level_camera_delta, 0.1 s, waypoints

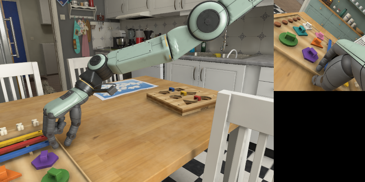R -232 298 488, -14 98 -11, -76 -18 -63, 5, tips 20 39 149, 21 74 150, 8 53 90, -13 48 79. Camera 321, -1 28 96, 100 2 0

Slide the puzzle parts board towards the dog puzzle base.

R530500530500500500501t500498500i500500501m500500500r500500500
